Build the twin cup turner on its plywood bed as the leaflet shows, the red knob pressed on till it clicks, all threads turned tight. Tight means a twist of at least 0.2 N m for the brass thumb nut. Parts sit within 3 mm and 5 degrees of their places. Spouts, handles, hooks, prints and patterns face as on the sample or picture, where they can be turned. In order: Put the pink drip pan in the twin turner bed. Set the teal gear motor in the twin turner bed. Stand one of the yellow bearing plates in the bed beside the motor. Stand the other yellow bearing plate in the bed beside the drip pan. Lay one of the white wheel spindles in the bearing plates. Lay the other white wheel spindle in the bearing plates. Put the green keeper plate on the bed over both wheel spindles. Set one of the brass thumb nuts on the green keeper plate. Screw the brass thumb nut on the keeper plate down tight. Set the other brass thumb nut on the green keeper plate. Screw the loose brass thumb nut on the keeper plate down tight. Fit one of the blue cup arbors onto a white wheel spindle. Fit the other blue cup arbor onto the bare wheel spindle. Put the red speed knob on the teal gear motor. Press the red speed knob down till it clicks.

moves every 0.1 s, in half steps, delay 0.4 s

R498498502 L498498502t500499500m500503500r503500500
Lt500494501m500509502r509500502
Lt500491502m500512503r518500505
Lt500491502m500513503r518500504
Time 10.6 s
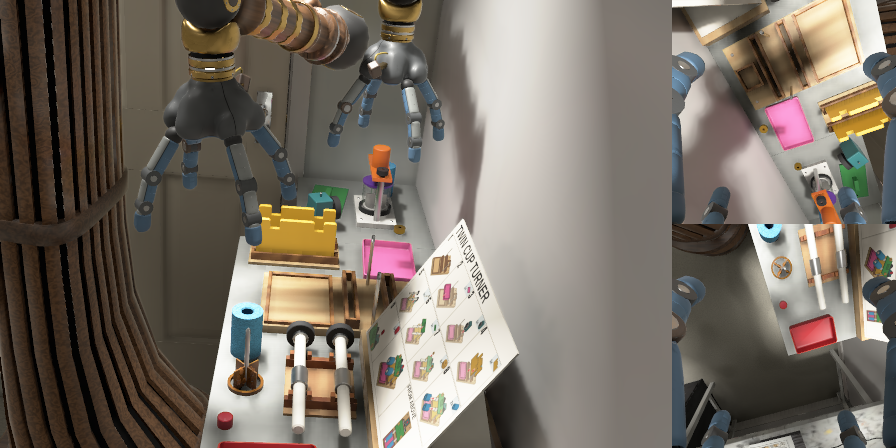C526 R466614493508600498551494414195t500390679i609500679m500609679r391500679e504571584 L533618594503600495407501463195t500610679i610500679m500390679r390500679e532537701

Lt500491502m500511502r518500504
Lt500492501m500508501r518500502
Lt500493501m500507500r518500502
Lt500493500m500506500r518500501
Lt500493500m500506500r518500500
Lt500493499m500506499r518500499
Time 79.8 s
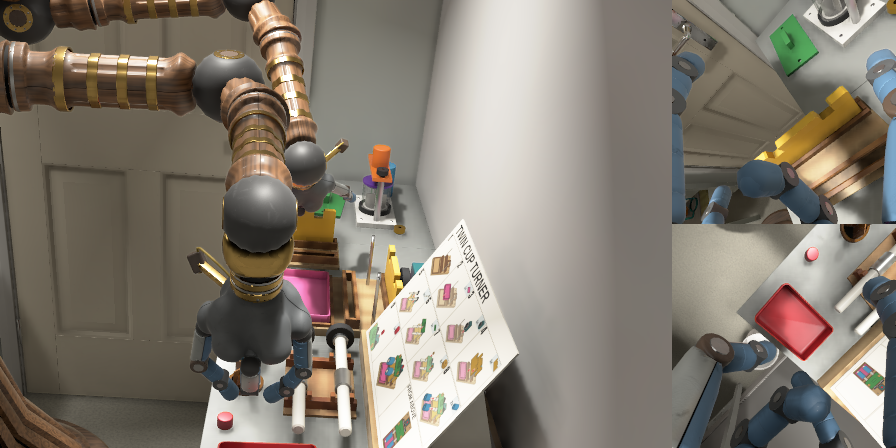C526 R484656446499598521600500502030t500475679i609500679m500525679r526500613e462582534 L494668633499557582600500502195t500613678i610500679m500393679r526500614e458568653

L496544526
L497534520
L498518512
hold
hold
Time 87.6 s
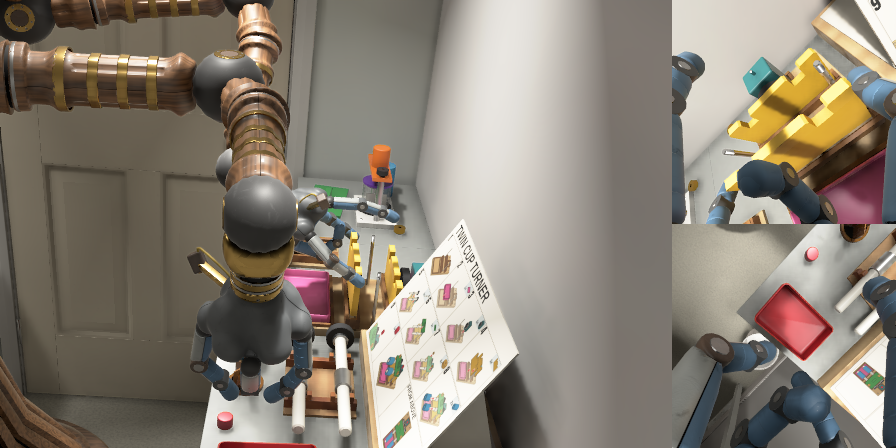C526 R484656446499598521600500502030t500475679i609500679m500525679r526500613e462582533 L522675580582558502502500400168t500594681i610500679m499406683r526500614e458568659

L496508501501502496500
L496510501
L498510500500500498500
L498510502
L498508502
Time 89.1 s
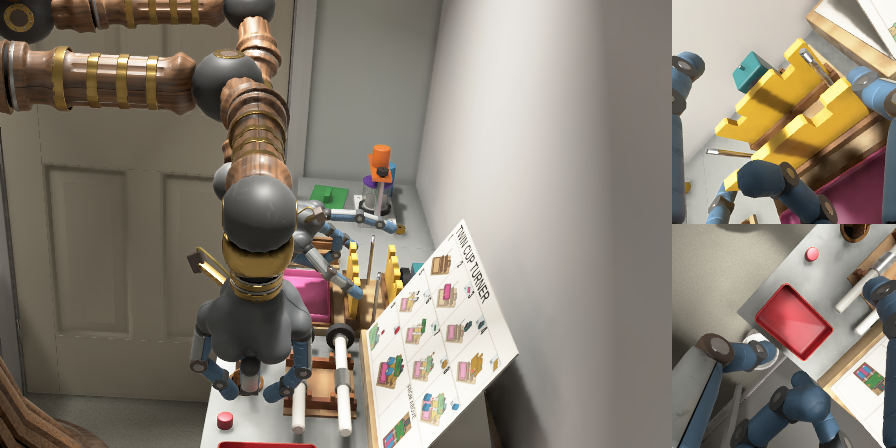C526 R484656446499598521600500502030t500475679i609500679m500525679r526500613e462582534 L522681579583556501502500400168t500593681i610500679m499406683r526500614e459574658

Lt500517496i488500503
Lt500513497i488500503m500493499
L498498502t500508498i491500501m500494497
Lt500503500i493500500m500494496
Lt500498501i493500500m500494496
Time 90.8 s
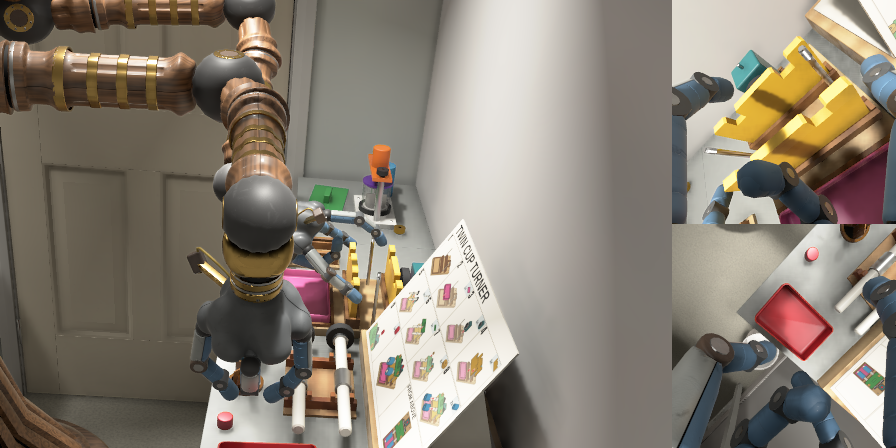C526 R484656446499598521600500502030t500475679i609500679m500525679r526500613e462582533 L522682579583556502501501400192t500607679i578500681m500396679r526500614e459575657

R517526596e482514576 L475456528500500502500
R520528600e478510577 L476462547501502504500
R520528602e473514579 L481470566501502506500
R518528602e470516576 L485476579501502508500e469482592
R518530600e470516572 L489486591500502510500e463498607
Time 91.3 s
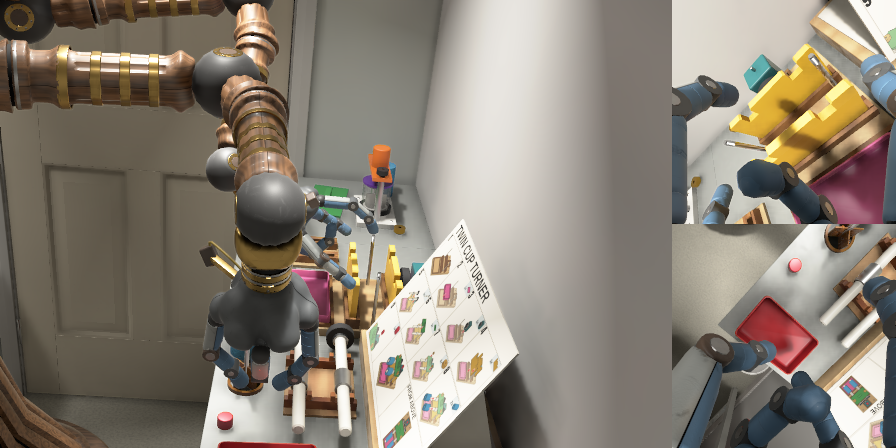C526 R486660459499598521600500502030t500475679i609500679m500525679r526500613e460584546 L518674580583556502501501400192t500607679i572500679m500396679r526500614e457567660

R520530602e467514568 L492494600500502510500e454496610
R520528600e465512565 L494496600500502510500e448504609
R519528598e466512563 L494498602500502510500e443510606
R517528594e465510555 L496496603499502508500e435510603
R516528588e466510547 L494498602501502508500e432508595
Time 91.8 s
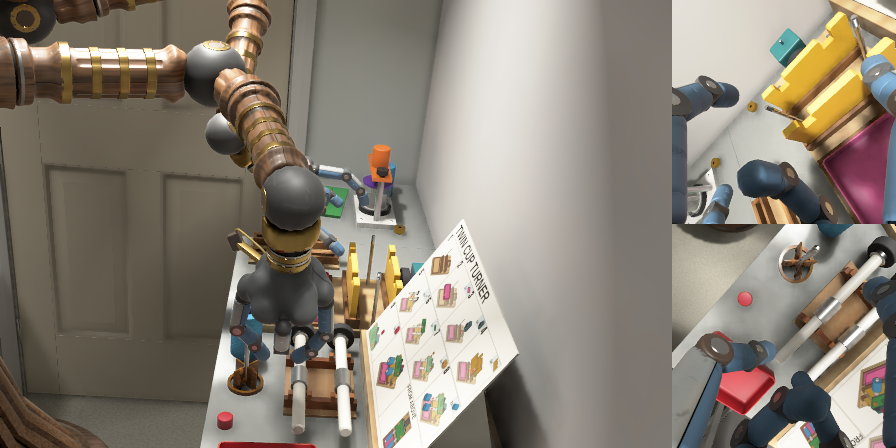C526 R492669487499598521600500502030t500475679i609500679m500525679r526500613e452588568 L514667599579561501499502400192t500607679i572500679m500396679r526500614e450559680

R513522569 L494498600500502510500e430508586
R510516550 L496498601500502510500e427506579
R504508527 L496496601500502510500e424504573
L496496601500502510500e430488556
R498498498 L496496601500502510500e434492548
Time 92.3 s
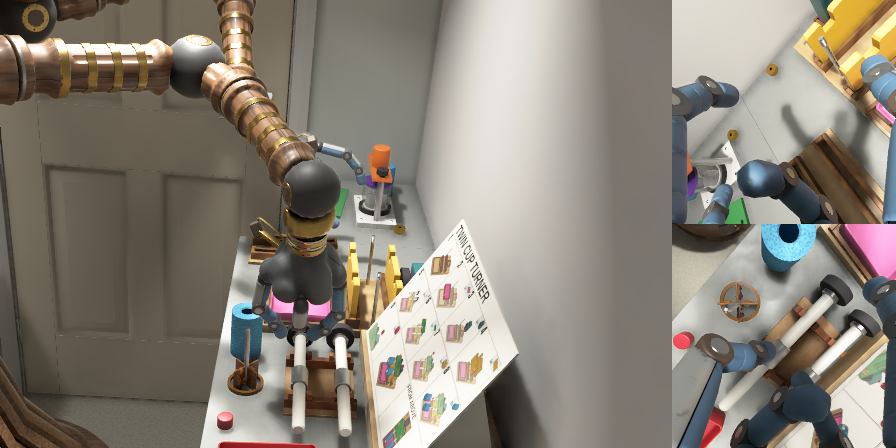C526 R498677515499598520600501502030t500475679i609500679m500525679r526500613e441590586 L512666628573568499497502400192t500607679i572500679m500396679r526500614e432559710

L494496598500502510500e437490543
L494500600500502510500e439494537
L494504602500502510500e452488525
L496510603502502514500e461486518
L496514599501504516500e469504517
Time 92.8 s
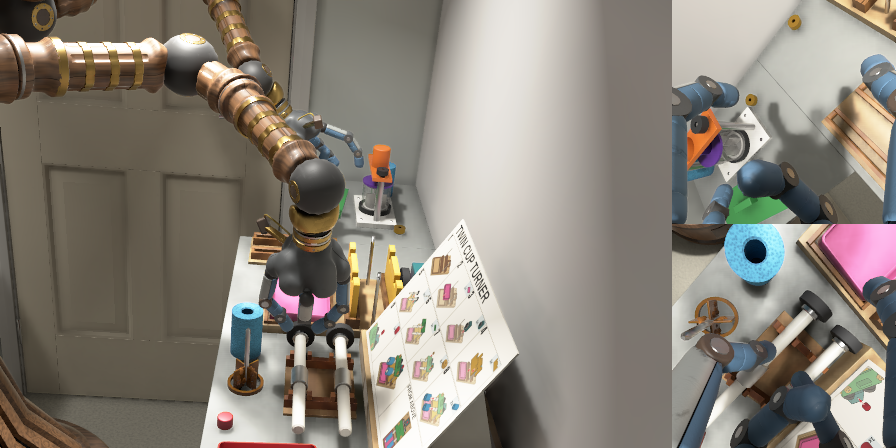C526 R500679522499598521600500502030t500475679i609500679m500525679r526500613e439591589 L511666660565576498494502400192t500607679i572500679m500396679r526500614e407557731

L497524595501504518500e477516517
L497530595501504520500e490526513
L496536587502504523500e505526505
L494540578502504523500e514528500
L497536560501506520500
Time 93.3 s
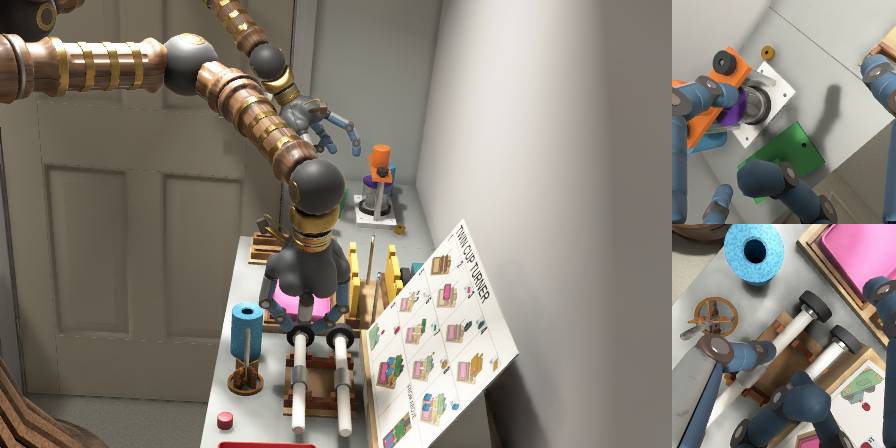C526 R500679522499598521600500502030t500475679i609500679m500525679r526500613e439591589 L510670688554584496491501400192t500607679i572500679m500396679r526500614e395556738

L497528542501504516500
L497516522
L499504508502500502500
L498500500
hold
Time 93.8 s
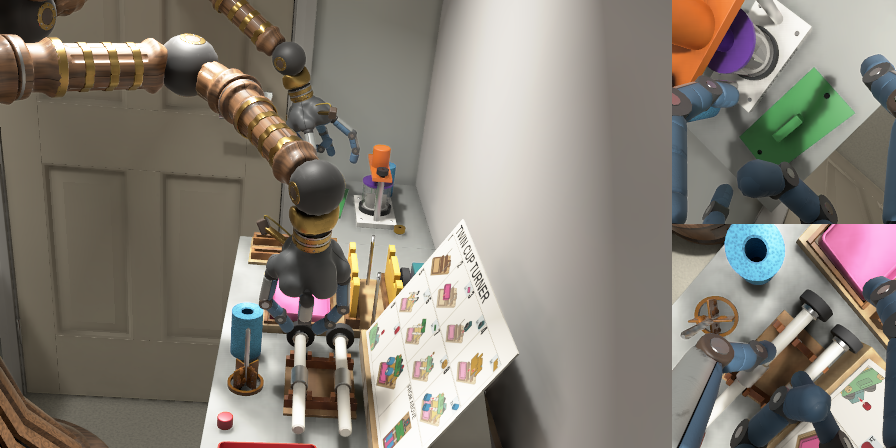C526 R500679522499598521600500502030t500475679i609500679m500525679r526500613e438591589 L509680709536593494486499401192t500607679i572500679m500396679r526500614e396563739

hold
Le516490490
Le528466478
Le533454471
Le531458471
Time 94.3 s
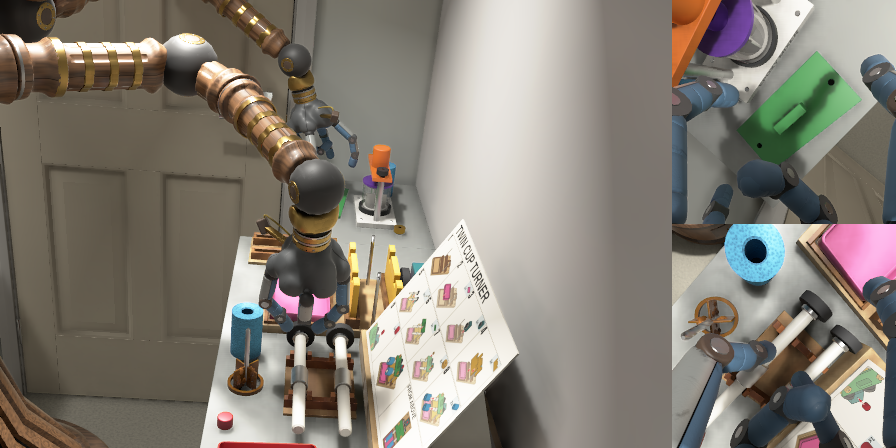C526 R500679522499598521600500502030t500475679i609500679m500525679r526500613e438591589 L509682711534594495486500401192t500607679i572500679m500396679r526500614e397564739

Le531464471
Le531470471
Le524484479
L498498500
hold
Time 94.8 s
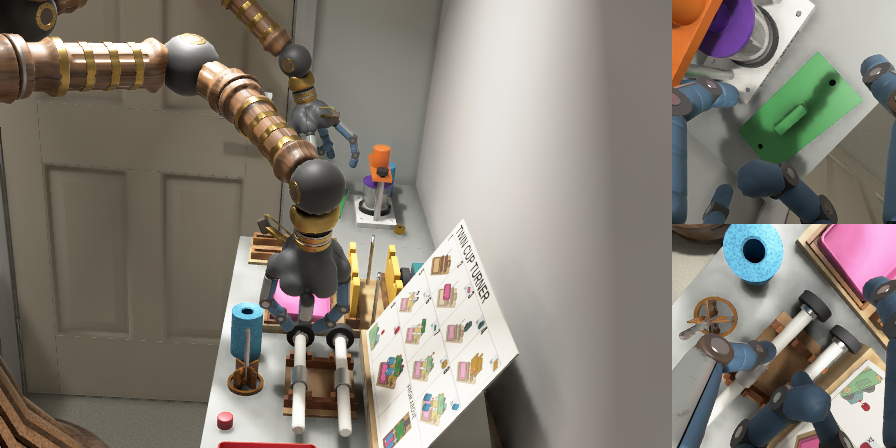C526 R500679522499598521600500502030t500475679i609500679m500525679r526500613e439591589 L509682711534594495486500401192t500607679i572500679m500396679r526500614e402554733

hold
hold
hold
R499516496
R499532496
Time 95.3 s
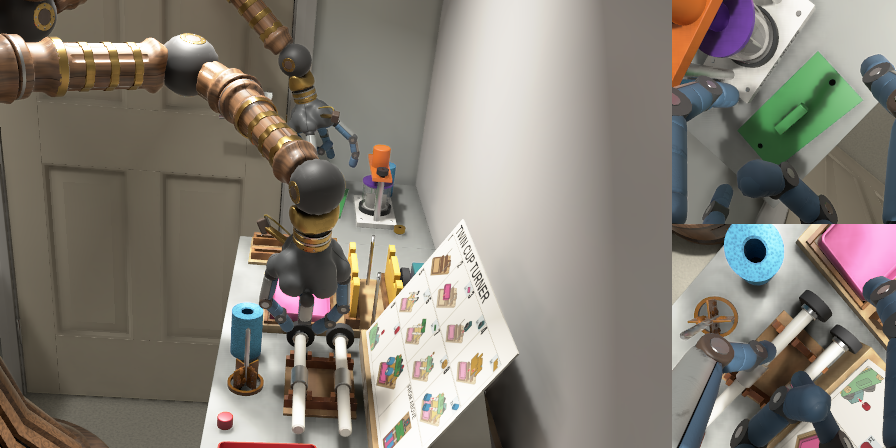C526 R500679522499598521600500502030t500475679i609500679m500525679r526500613e439591589 L509682712534594495486500401192t500607679i572500679m500396679r526500614e405548729

R499544496
R499548496500500498500
R498546498e501526494
R498540498e501522494
R496534497e501522494
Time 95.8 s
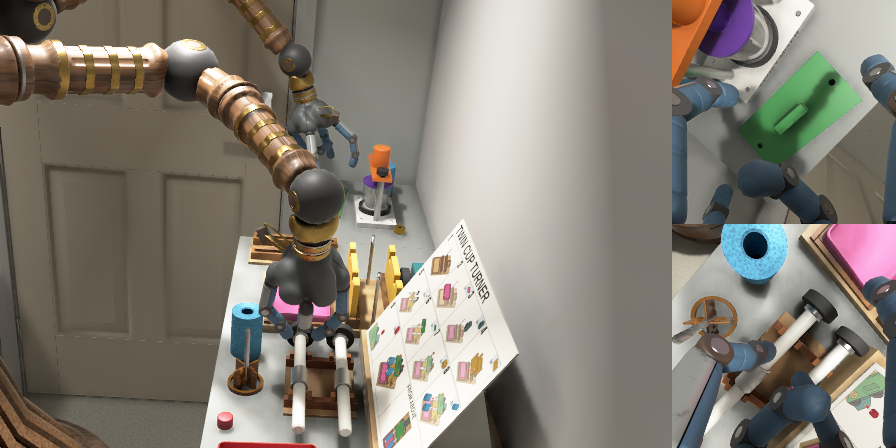C526 R500685522499598521600500502030t500475679i609500679m500525679r526500613e439595588 L509682711534594495486500401192t500607679i572500679m500396679r526500614e406548729

R496526497e501516496
R498514498
hold
hold
hold
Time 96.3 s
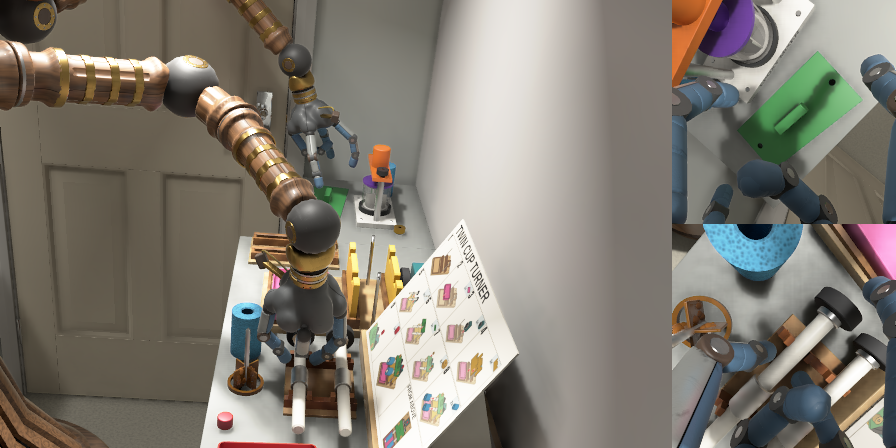C526 R500696522500598521600500502030t500475679i609500679m500525679r526500613e439600587 L509682711534594495486500401192t500607679i572500679m500396679r526500614e406548729

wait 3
R498498498
hold
hold
Rt500507500m500493500
Rm500489497
Rm500488496
Rm500487494
Rt500503499m500486492
Rt500505498m500486492
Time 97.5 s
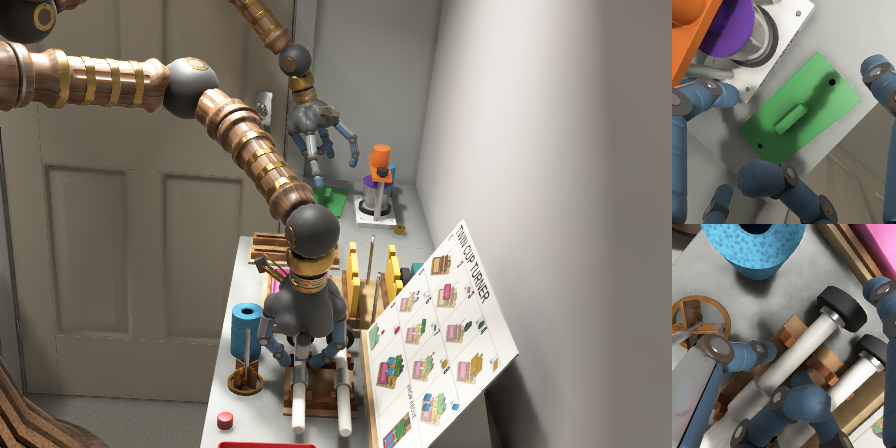C526 R500697521500598521600500502024t500479679i609500679m500522679r526500613e439601587 L509682711534594495486500401192t500607679i572500679m500396679r526500614e405548729

Rt500507497
Rt500509496
Rt500510495
Rt500511495
hold
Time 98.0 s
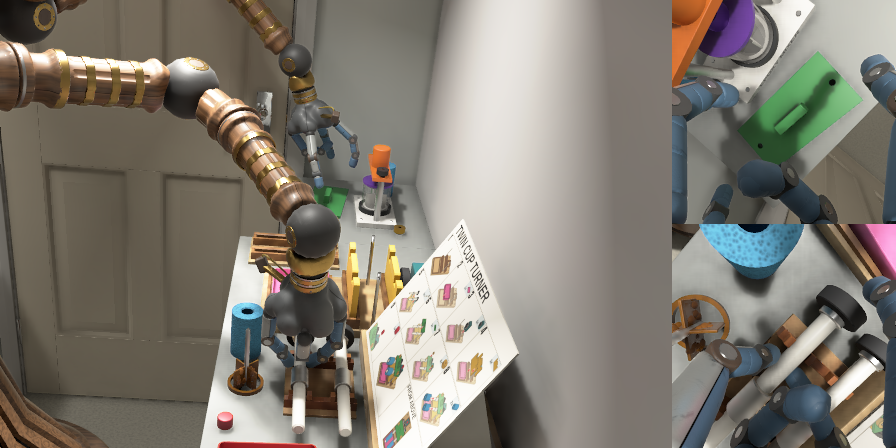C526 R500697521500598521600500502015t500481680i609500679m500516677r526500613e439601587 L509682711534594495486500401192t500607679i572500679m500396679r526500614e405548729

hold
hold
R498480498
R498458500500502500500
R499442504498510498500
R501434508497518495500e486458524
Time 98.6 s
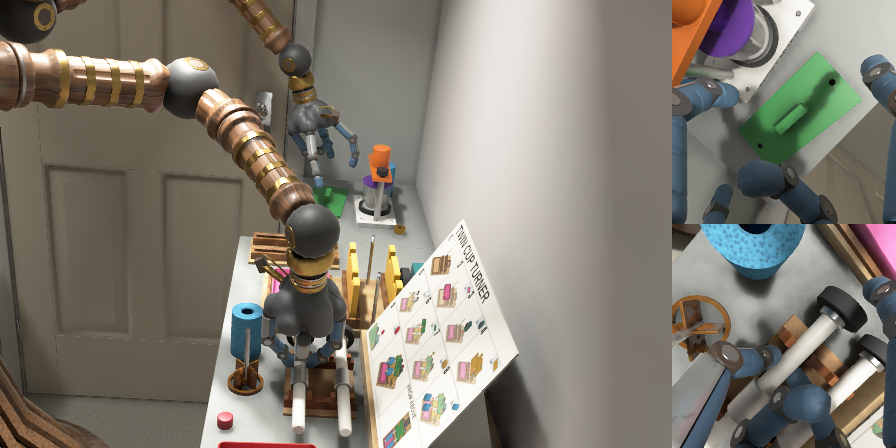C526 R500697521500598521600500502014t500483680i609500679m500516677r526500613e439601587 L509682711534594495486500401192t500607679i572500679m500396679r526500614e405548729

R504432515495524495500e479456531
R505434519493530495500e475464532
R505438519493532493500e468468537
R505440519493534493500e466470537
R508442524493534493500
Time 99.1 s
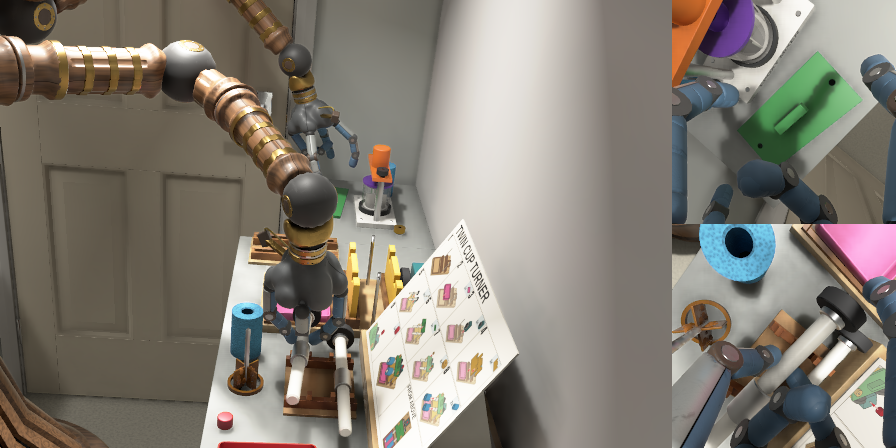C526 R501683523505598519600497492014t500483680i609500679m500516677r526500613e437594590 L509682711534594495486500401192t500607679i572500679m500396679r526500614e405548729

R509450530493532493500
R512456536493532493500
R514462541493534493500
R515470547493534493500e456496534
R518474553493532493500
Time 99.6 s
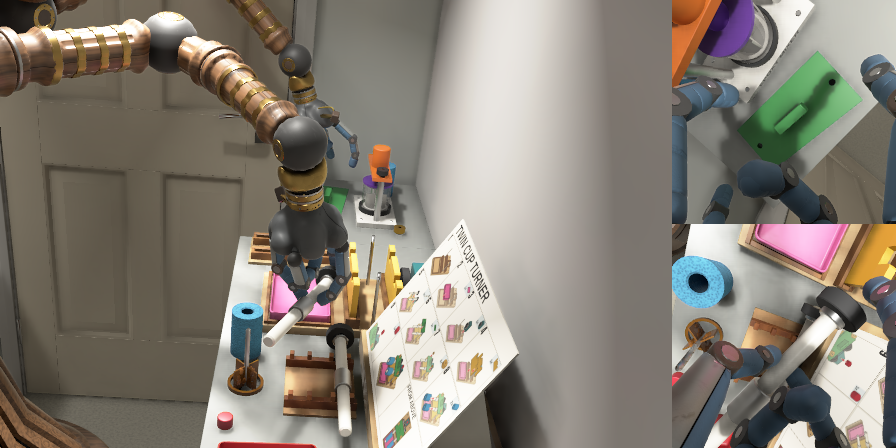C526 R504667529515598509592489461014t500483680i609500679m500516677r526500613e428584601 L509682711534594495486500401192t500607679i572500679m500396679r526500614e405548729

R519480558493532493500
R523484560493532493500
R524486563493534491500e464516523
R524490567493534491500
R525494571493532493500
